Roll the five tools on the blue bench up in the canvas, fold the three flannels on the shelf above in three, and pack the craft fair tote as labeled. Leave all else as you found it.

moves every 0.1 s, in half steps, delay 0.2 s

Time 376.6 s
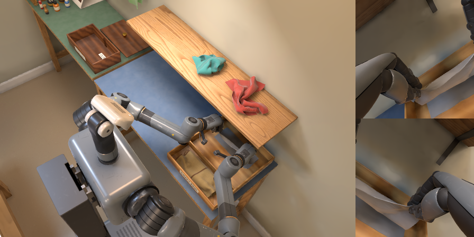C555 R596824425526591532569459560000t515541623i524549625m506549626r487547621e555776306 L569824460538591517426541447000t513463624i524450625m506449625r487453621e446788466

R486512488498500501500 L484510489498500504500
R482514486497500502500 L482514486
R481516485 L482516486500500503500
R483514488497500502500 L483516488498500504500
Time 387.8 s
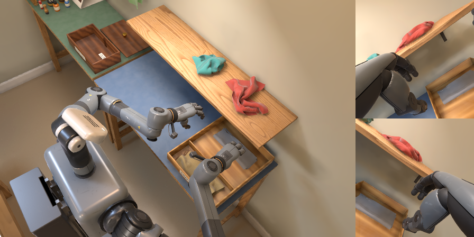C555 R566780399527591533569458559054t517512624i527582624m506583624r484583621e542748278 L532780443538591519427542446055t517489623i527418625m506417625r484417621e422776465

R506422505495500506500 L501424514496500508500e531464511
R508424507495500506500 L501424514496498508500e536460511
R508426507495498506500 L502426516498498507500
R510426510495498506500 L506428518498498507500
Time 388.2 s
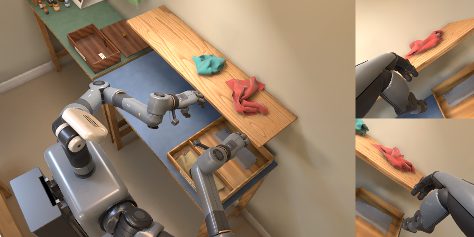C555 R567763400523593530571463560054t517512624i527582624m506583624r484583621e544739280 L532763445534593517426537444055t517489623i527418625m506417625r484417621e428769467

R518440514494500505500 L514440525496500508500
R525456519492498506500 L525456533494500509500
R533472527493496508500 L535472543494498509500
R541484534493496508500 L545484549494498509500
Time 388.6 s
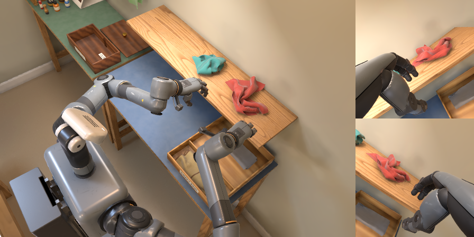C555 R569748402519595526572469562054t517512624i527582624m506583624r484583621e546733285 L533748449528595514424531443055t517489623i527418625m506417625r484417621e436761469

R543492537490498507500 L550490553494498509500
R543492537490498507500 L551492554494498509500
R545492539490496507500 L552494556494498509500
R545492539490494507500 L554494555494498509500
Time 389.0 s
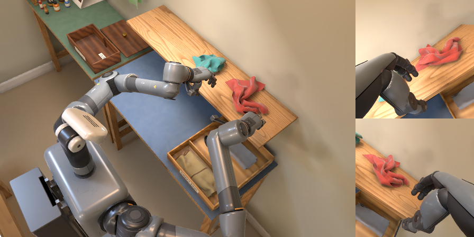C555 R577744409512597520572477566054t517512624i527582624m506583624r484583621e549732296 L541744459521597510423522441055t517489623i527418625m506417625r484417621e443755468

R545494539493496508500 L551494554494498509500
R545494536493496508500 L551492554496500508500
R539494531492496506500e499482551 L545494546495500506500
R531494527494498505500 L537494539496498505500
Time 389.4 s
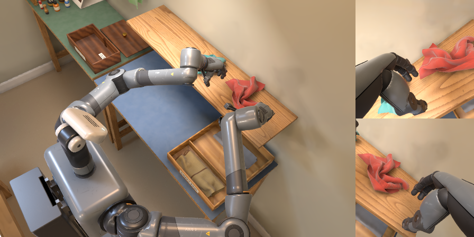C555 R587742417506599514570486570054t517512624i527582624m506583624r484583621e551730309 L552742471513599505422513439055t517489623i527418625m506417625r484417621e452748465

R519494518497500502500 L523496527498498504500
R509498508 L512496513
R504498502 L504498505
R502496499500500500500
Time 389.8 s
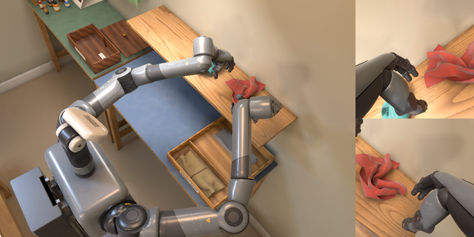C555 R594742423501600509570493572054t517512624i527582624m506583624r484583621e551727319 L560741479508600501422507438055t517489623i527418625m506417625r484417621e459742461

hold
R498500501
hold
L500500500
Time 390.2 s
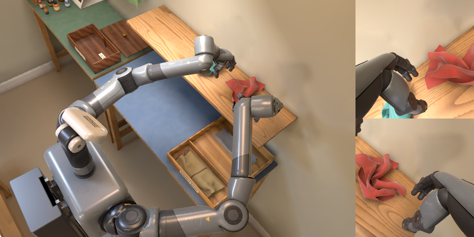C555 R594741423501600509570493572054t517512624i527582624m506583624r484583621e551727320 L561741480508600501422507438055t517489623i527418625m506417625r484417621e460741461

B501500503
B506500514
B513500532
R500502507 L500502507 B519501551
